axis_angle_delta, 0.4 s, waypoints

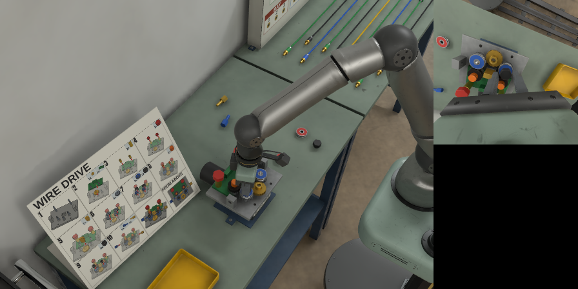R 422 335 145, 0 0 -100, -41 91 0, 32. Base. Camera 43 991 1249, 37 -51 -78, -82 -58 -1

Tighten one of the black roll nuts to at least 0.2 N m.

rotation: 0.00 0.00 1.00 13.5; gripper: 0.0
base: 0.0 0.0 0.0
